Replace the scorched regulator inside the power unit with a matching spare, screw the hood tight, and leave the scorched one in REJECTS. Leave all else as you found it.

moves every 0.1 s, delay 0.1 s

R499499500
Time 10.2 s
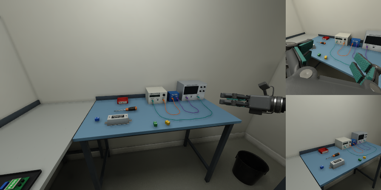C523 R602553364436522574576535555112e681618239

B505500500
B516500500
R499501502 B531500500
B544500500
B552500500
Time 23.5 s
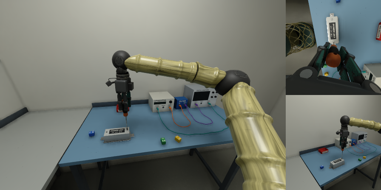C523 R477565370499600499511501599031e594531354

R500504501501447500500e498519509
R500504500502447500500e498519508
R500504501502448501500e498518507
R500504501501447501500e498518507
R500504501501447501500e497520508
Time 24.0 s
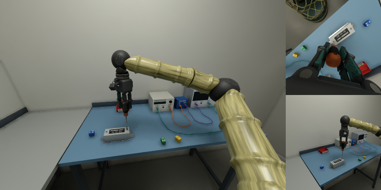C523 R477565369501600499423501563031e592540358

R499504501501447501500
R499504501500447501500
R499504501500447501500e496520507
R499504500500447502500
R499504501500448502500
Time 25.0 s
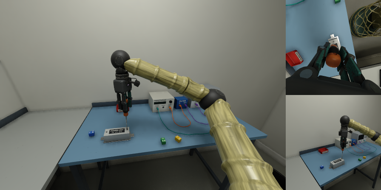C523 R477564369502600500459501409031e587553363

R500493499500542500500e506481493
R499496500500549500500
R499496501500551500500
R500495500500553500500
R500495500501553500500e505482492
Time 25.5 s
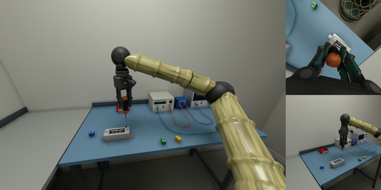C523 R477561369500600500409500458031e591542359

R500496500501553500500e504483492
R500496500500554500500e504481491
R499495500500554501500e504480490
R499495499500554501500e503480490
R500496499500554500500
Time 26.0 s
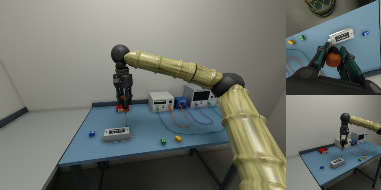C523 R477559370500600500417500555031e593532355

R500496500500553500500
R499496500500553500500
R499497500500554500500e501480488
R500499500501553500500
R500500499500553500500
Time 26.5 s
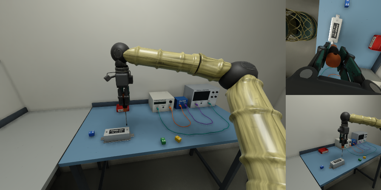C523 R477557370500600500504500600031e594520348

R500499499500554500500
R499498499500554500500e499480487
R499499500501554500500
R500500500501554500500
R500499499500554500500
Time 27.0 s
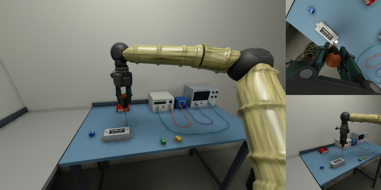C523 R477558369500600500587500549031e593508340

R500498499500555500500
R500499500500553500500e495478483
R500499500500534500500
R500499500501513500500
R500500500
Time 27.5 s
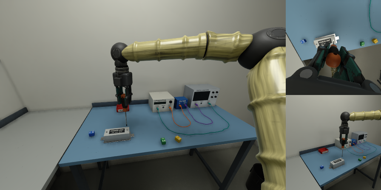C523 R477558370500600500592500461031e591497332

hold
hold
hold
R499510500
R499519501499501500500
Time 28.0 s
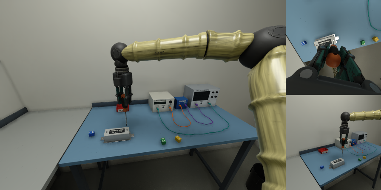C523 R477558370500600500591500459031e591497331

R499518502
R500511501
R500506499
R500505499
R499503500500500501500
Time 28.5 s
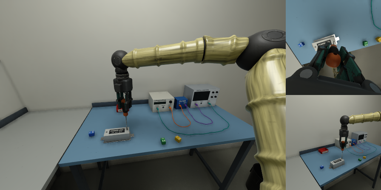C523 R477565370501600500591499458031e591498333

R500503500
hold
R499503500
R499503500500496500500
R499503500500477500500
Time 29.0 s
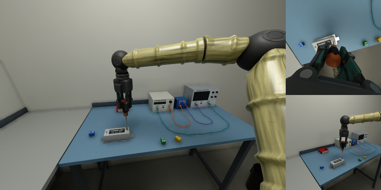C523 R477565370500600500591500458031e591498333

R500503500500456501500e508524517
R501503500499447501500
R501503500499446501500
R500503499500445500500
R500503499500445500500e503526517
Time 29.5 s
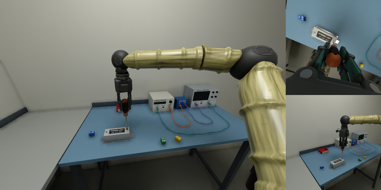C523 R477565369500600500591500541031e594508340

R501503500499446500500
R501504500499446500500
R501504500500446500500
R500504500500445500500e500524514
R500504501500447500500e499524514
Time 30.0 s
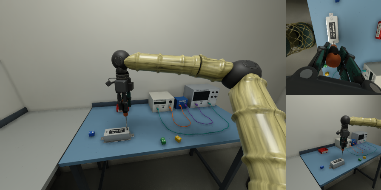C523 R477565369500600500512500599031e595520348

R500504501500446500500e499523513
R500504501500445500500e500522511
R500504501500446500500e499523511
R500504501500446501500
R499504501500445501500
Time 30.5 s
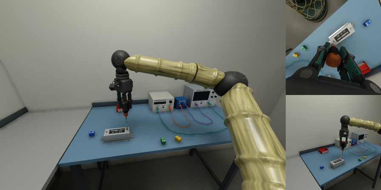C523 R477565369501600500423501563031e594531354

R499504501500446501500
R499504501500447501500e498521509
R499504500500448502500e498523509
R499504500500448502500e498521508
R499504500499448502500e498521508
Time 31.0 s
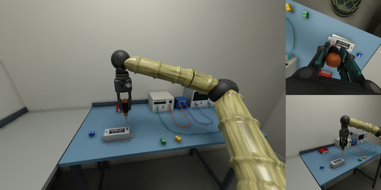C523 R477565369501600500405501469031e592540358

R498504501499448502500e498522508
R499504500499449502500e497520507
R499499500499463502500e501508502
R499493500e504488495
R499490499499512502500e506478491
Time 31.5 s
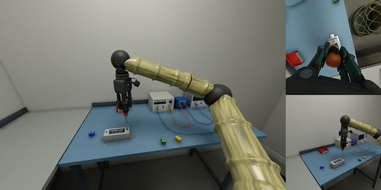C523 R477564369501600500456501410031e590547361

R499491499500535501500e506479491
R500495500500548500500
R500496501500553500500
R499495499500553500500
R499495499500553500500
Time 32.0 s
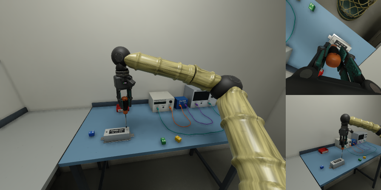C523 R477561369500600500406500465031e592536356

R499496500500553500500e503482491
R500496500500553500500e502482490
R500496500500554500500e502480489
R500495500501554500500e502479488
R499495499501553500500
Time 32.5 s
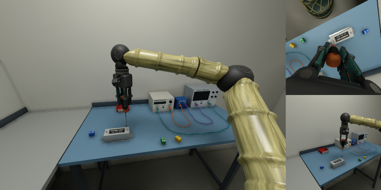C523 R477559369500600500421500562031e594525351

R499496499500553500500
R500496500500553501500
R500497500500553501500
R500498500500554500500
R500499500500554500500
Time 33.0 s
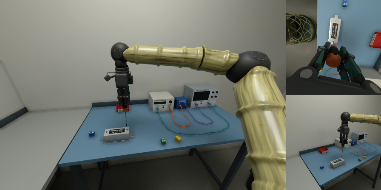C523 R477558369500600500511500599031e594512343

R499499499500553500500e497479485
R500499499500555500500
R500499500500555500500
R499499500500552500500e496484487
R500499499500546500500
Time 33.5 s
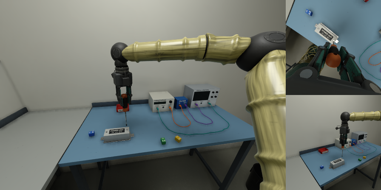C523 R477557369500600499591500541031e592499334

R500500500500545500500e495484486
R500499499500550500500
R499499499500548499500
R499499500501527500500
R500500500501508500500
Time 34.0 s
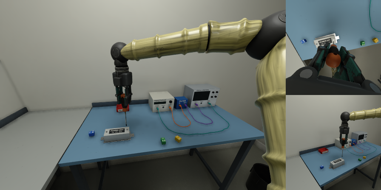C523 R477557369500600500591500458031e589490325

hold
R500499500
hold
hold
R500510501
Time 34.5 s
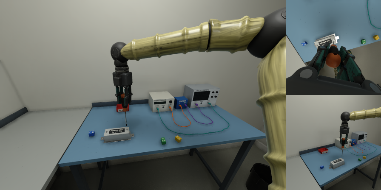C523 R477557369500600500590500456031e588488324

R500520501
R500518501
R500510500
R500506499
R500505499
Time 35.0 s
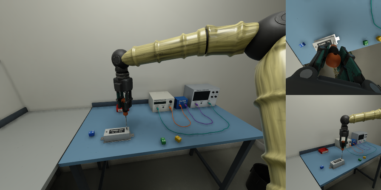C523 R477564370500600500590500456031e588490326

hold
R500503500
hold
hold
R499503500499477500500
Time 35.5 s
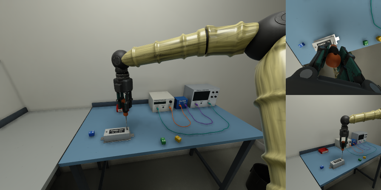C523 R477565370500600501590500456031e588490326

R500503500499453500500
R500503500499443500500e513531526
R501503500499443501500
R501503499499443500500
R501503499499443500500
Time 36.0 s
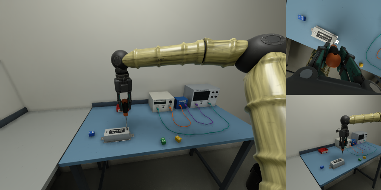C523 R477565369500600501591500541031e592501335

R500503500499444500500
R501504501499446500500
R500504501499446500500
R500504500500445500500e502527517
R500504500500446500500e502527516
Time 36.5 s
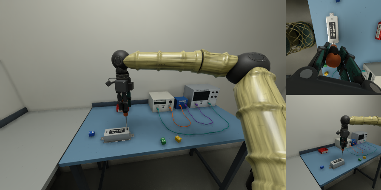C523 R477565369500600500511500599031e595513344

R500504501500446500500
R500504501500446500500
R500504501500445500500
R500504501500446501500
R500504501500447501500e500524512
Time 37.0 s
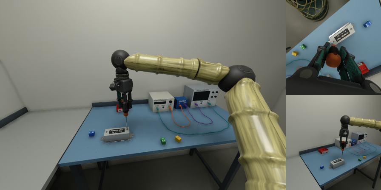C523 R477565369501600500421500561031e595524351

R499504501500446501500e499525512
R499504501499446501500e499523511
R499504500499446501500e499522510
R499504500500446501500e499523510
R499504500499447501500
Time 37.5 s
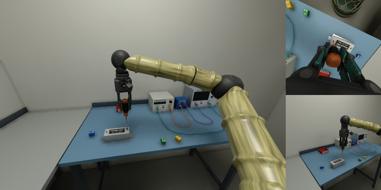C523 R477565369501600501407501464031e593535356

R499504500499447501500
R499503500499453501500
R499497500499472501500e501501500
R499492500499496501500e504484493
R500490499500523501500e505477490
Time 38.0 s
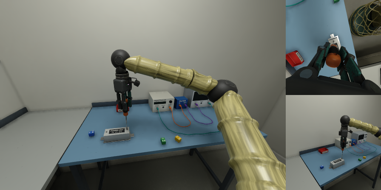C523 R477564369501600500455500411031e592541358

R500492499500544501500
R500495500500553501500
R499496500500554500500
R499495499500554500500
R499495499500553500500
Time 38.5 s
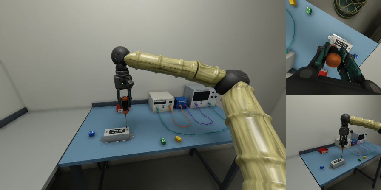C523 R477561369500600500403500476031e594529353

R500496500500553500500
R500496500500553500500
R499496500500553500500e500481488
R499495500500554500500e500481487
R500496500501554500500
